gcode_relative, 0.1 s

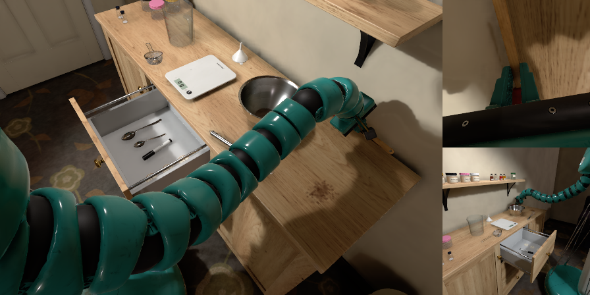R 889 -191 283, 62 -16 -77, -77 3 -63, 13. Camera 240 -365 882, 36 47 -80, 80 -60 1

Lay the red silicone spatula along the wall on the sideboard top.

G91 G1 X3.1 Y-2.2 Z-4.9 A-0.7 B-0.2 C-0.2 S0.2
